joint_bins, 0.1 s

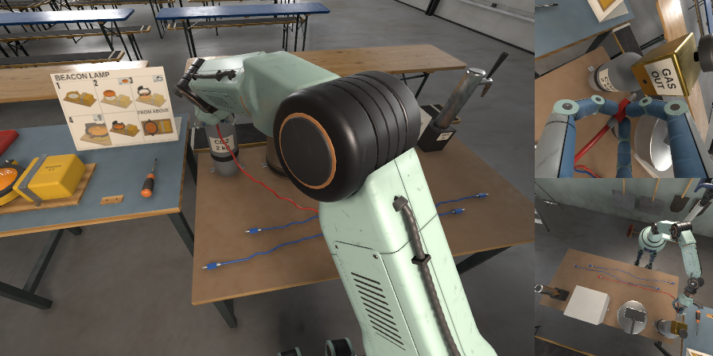R joints -26 30 71 -37 36 108, 685 248 357, 68 -1 -73, 36 -87 34, 14, tips 0 -17 133, 10 6 131, -14 9 133. Torso joints 248. Base. Head -10 48. Camera 52 196 755, 66 -12 -74, -17 -98 0

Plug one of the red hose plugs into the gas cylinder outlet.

128 129 126 129 128 127 0 128 128 128 128 128 127 128 128 128 128 128 128 128 128 128
